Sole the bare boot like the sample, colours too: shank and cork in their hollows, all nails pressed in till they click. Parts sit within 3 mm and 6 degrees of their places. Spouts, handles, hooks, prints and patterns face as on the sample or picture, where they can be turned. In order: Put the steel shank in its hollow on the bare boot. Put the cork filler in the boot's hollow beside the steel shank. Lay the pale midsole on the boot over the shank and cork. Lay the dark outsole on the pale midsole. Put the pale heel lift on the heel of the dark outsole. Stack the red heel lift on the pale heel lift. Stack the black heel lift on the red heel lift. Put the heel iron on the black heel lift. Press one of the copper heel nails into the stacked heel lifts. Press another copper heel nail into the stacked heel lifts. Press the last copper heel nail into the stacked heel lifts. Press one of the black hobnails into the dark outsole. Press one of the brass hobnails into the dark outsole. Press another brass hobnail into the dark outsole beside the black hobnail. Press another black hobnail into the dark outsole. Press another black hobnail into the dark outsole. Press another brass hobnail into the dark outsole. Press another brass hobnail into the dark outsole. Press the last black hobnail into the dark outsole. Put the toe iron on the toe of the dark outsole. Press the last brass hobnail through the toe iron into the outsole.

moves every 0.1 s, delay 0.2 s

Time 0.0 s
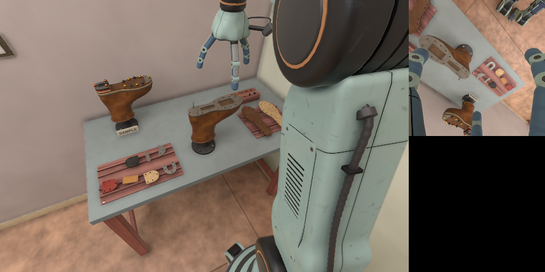C548 R521569378500600501423501436142t500418647i571541647m429541647e534509292 E460548

hold
B501499499
B503496498
B507491495
B510486493
B513482490
B516479488
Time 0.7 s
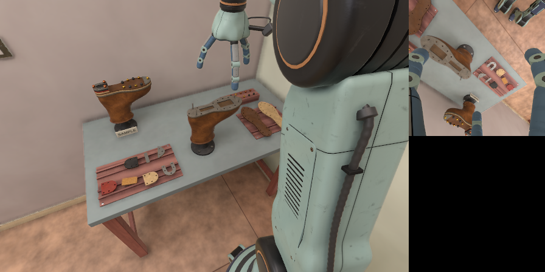C548 R521568378500600501423501436142t500418647i571541647m429541647e534509293 E460548

B519476486
B521472485
B524469483
B526466481
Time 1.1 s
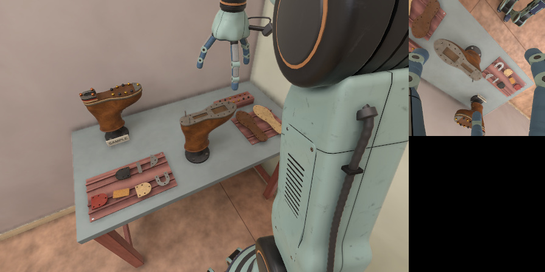C548 R521569378500600501423501436142t500418647i571541647m429541647e534509292 E460548

B527464480
B527463480
B527463479
B528463479
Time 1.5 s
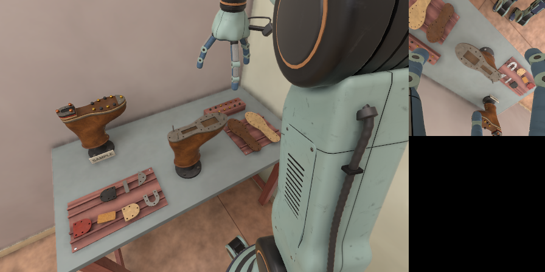C548 R521569378500600501423501436142t500418647i571541647m429541647e534509291 E460548

B528462479
B528463480
B527464480
B525466481
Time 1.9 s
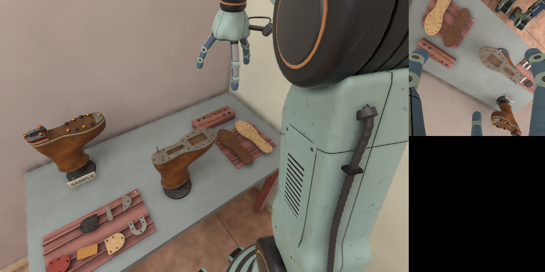C548 R521569378500600501423501436142t500418647i571541647m429541647e534509292 E460548

B524468482
B522470483
B520474485
B517478488
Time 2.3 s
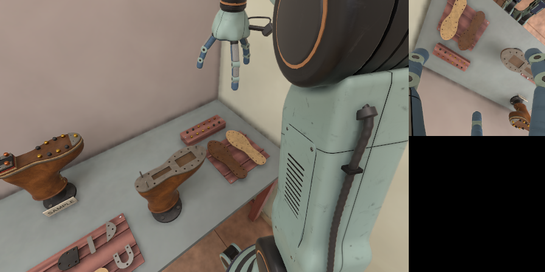C548 R521569378500600501423501436142t500418647i571541647m429541647e534509292 E460548

B514481490
B512485491
B509489493
B505493496
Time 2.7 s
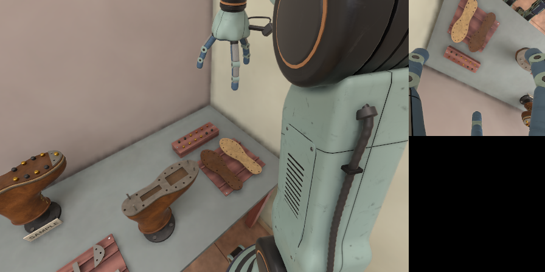C548 R521569378500600500423501436142t500418647i571541647m429541647e534509291 E460548

hold
hold
hold
hold
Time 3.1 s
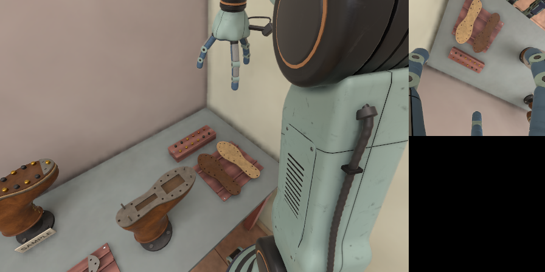C548 R521569378500600500423501436142t500418647i571541647m429541647e534509291 E460548

hold
hold
hold
E503501
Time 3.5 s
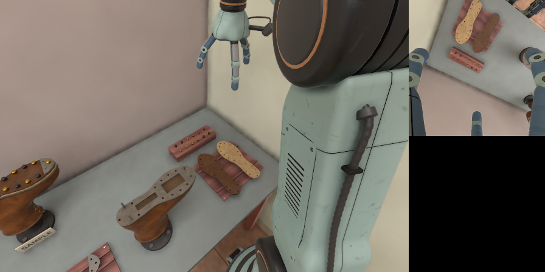C548 R521569378500600500423501436142t500418647i571541647m429541647e534509291 E460548

E521510
E551524
E579537
E590542
E579536
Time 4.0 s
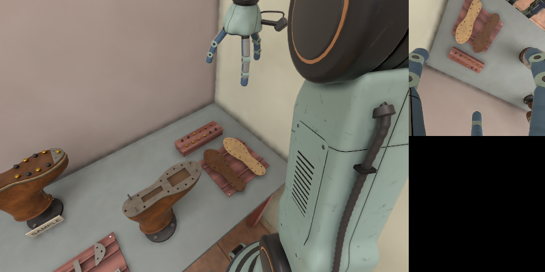C550 R533568377500600500418501442142t500418647i571541647m429541647e539509290 E465550

E550523
hold
hold
hold
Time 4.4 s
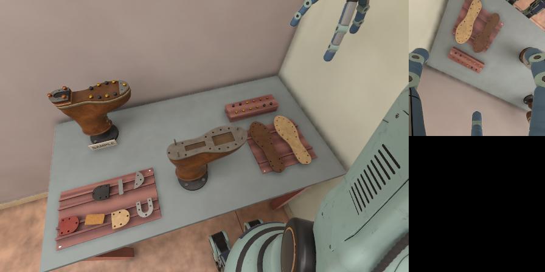C559 R581565362501600500404501473142t500418647i571541647m429541647e557505277 E484559

hold
hold
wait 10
R493501498t500507500i494497500m506497500
R484504495t500512500i490494500m510494500
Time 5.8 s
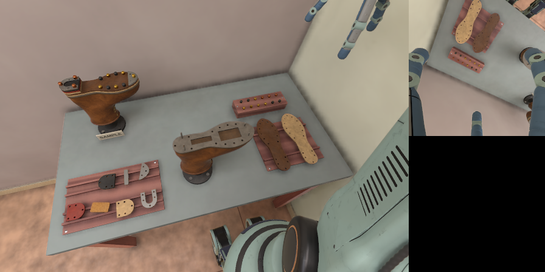C560 R585565360501600500403501476142t500418647i571541647m429541647e558505276 E486560

R472507491t500511500i490494500m510494500
R463511488t500509499i491495499m509495499
R457514485t500506500i491495500m509495500
R455516485t500505500i490495500m510495500
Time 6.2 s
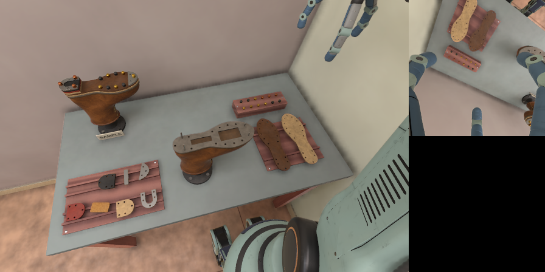C560 R576567357501600500403501476124t500430647i561535647m439535647e556504273 E486560

R454516485t500506500i490494500m510494500
R454517485t500507500i490494500m510494500
R454517485t500508500i490494500m510494500
R453518485t500508500i490494499m510494499
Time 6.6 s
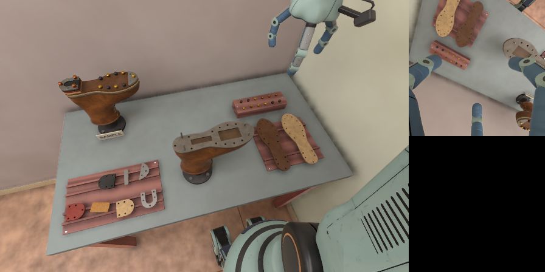C560 R556574350501600501403501476102t500437647i549529647m451529647e553502264 E486560

R454517485t500508500i490494496m510494496
R454518485t500508500i490494491m510494491
R454518485t500508500i488493487m512493487
R455517486499500501500t500511497i490494490m510494490
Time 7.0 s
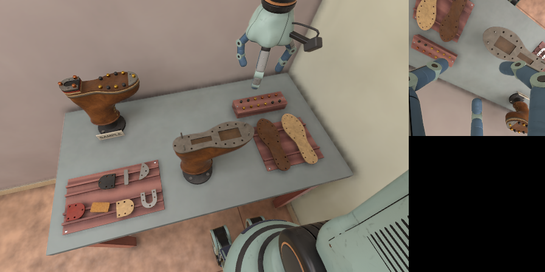C560 R533583343501600501403501476073t500448647i535520643m465520643e552501260 E486560

R453518486t500512492i490494494m510495494
R454518486t500512489i497498498m503498498
R455518485t500512489i496498499m504498499
R454519485t500510493
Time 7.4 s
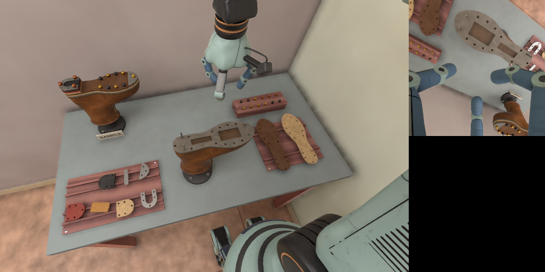C560 R515590337501600500403501475048t500461642i524514633m475514633e551502262 E486560

R454519486t500508497
R454520486t500503501i496498498m504498498
R454521486t500506498i484491490m516491490
R456522487t500498499i500500501m500500501
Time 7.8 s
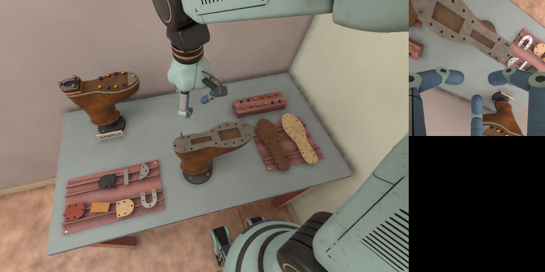C560 R495598331501600500403501475036t500473633i522513633m478513633e546503267 E486560

R457523487t500501499i504502502m496502502
R457524487
R457526487m496502502
R458528488
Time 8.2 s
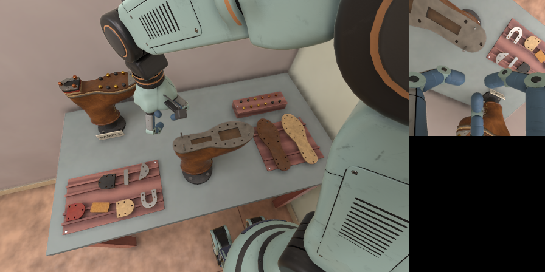C560 R475608324501600500403501475031t500473633i519511632m481511632e536506273 E486560

R459530488
R460531488
R463533489
R465536489
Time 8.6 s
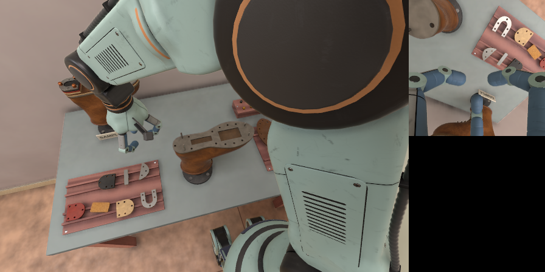C560 R457620319501600500403501475034t500474633i522513632m478513633e522513278 E486560

R467538490
R469540490
R472543491
R475545493
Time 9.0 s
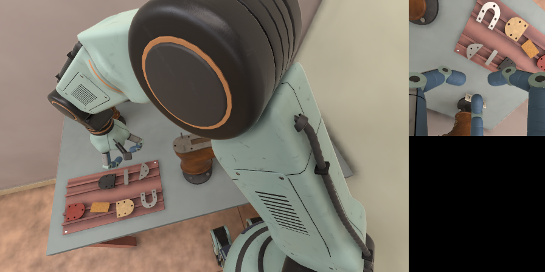C560 R440639313501600500403501475034t500474633i522513632m478513633e504525283 E486560

R480547495
R484548495
R489546496
R494540498
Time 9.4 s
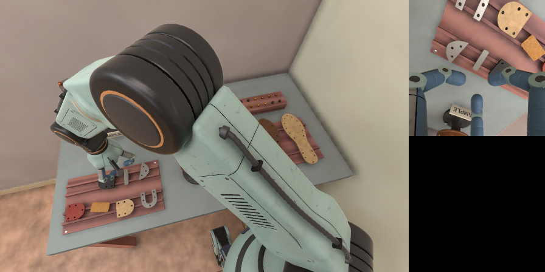C560 R431657311501600500403500475034t500474633i522513632m478512633e494535285 E486560

R497531499
R499520500
R500509500
hold
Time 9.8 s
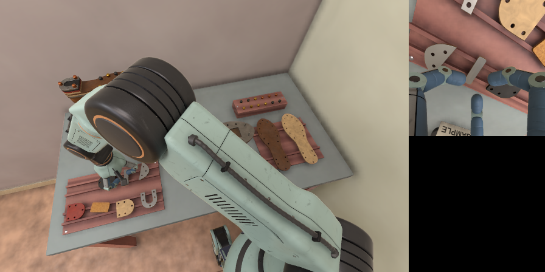C560 R429672310500600500403500475034t500474633i522513632m478512633e486547287 E486560

R500500500
hold
R500501500
R500506501
R499512502
R498514502
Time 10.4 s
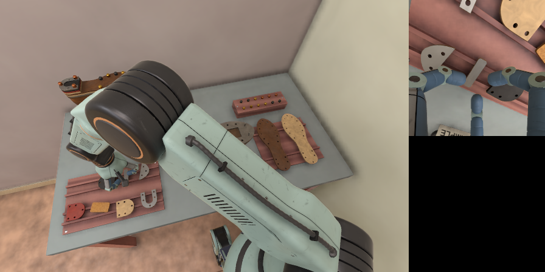C560 R429674310500600500403500475034t500474633i522513632m478512633e485548288 E486560

R499512501
R500511500
R500509500
hold
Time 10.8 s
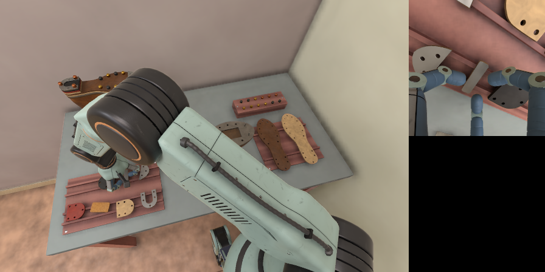C560 R428679310500600500403500475034t500474633i522513632m478512633e483552289 E486560

hold
R500500500t500506500i496498501m505497500
hold
Rt500506500i496498500
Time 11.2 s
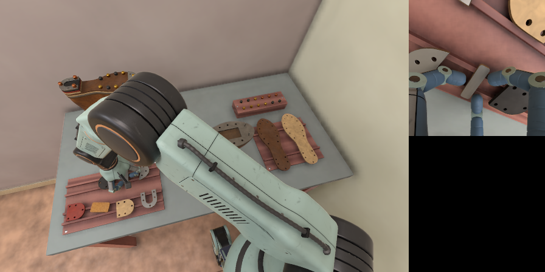C560 R428682310500600500403500475034t500474633i522513632m478512633e483554289 E486560

Rt500504500i495497500m505497500
Rt500503500i495497500m505497500
Rt500503500
Rt500498499i495497499m501499499
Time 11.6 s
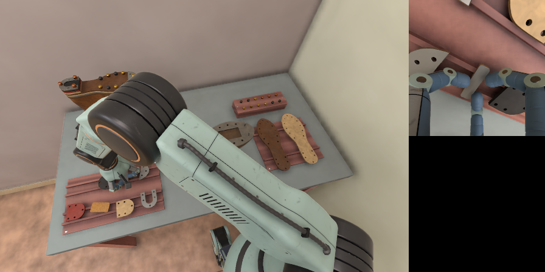C560 R428682310500600500403500475023t500481633i518510633m483510633e483554289 E486560

Rt500498499i495496499
Ri495496499
Rt500501500i500499500
Rt500504499i499499498m503498498
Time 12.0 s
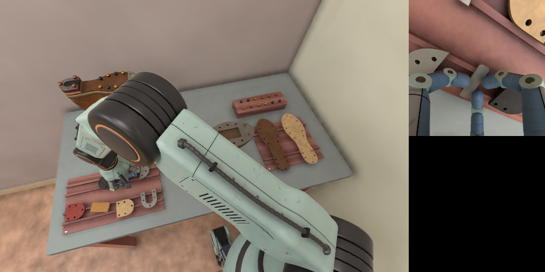C560 R428682310500600500403500475018t500480633i513508633m486508633e483554289 E486560

Rt500505498i498498497m505497497
hold
Ri497497498m503496498
hold
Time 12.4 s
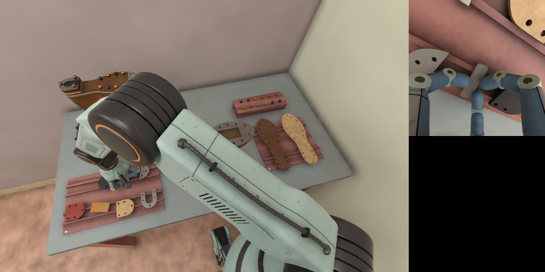C560 R428682310500600500403500475016t500481633i511508632m487508632e483554289 E486560

Ri498496498
Rm501496499
R500500500
R500495500
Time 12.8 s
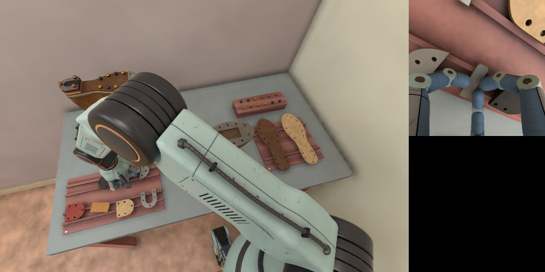C560 R428682310500600500403500475014t500481632i510508632m489508631e483554289 E486560

R500490500
R501483500500503500500i498497498m502498498
R502476500500507500500
R507467501500510500500
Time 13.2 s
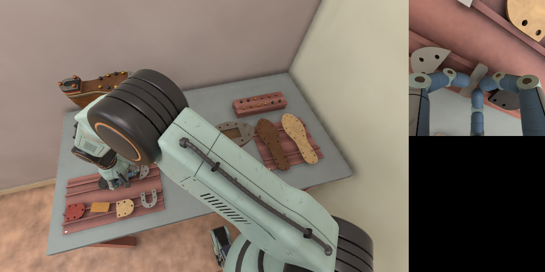C560 R428677310500600500403500477014t500480633i510507632m489507631e484551288 E486560

R512461502500512499500
R517458503500514499500
R521459503500515500500
R524460504500515500500
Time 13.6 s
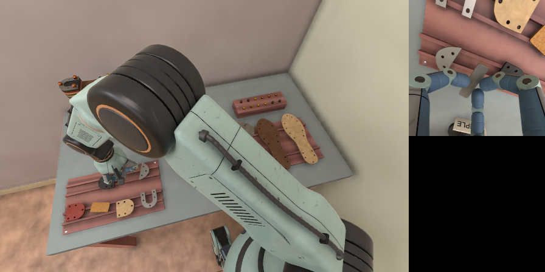C560 R432664311500600500400500492013t500480633i509507631m490507631e489542287 E486560

R526461504499514499500
R527463504499514499500
R529464505500514499500
R531465505500514500500
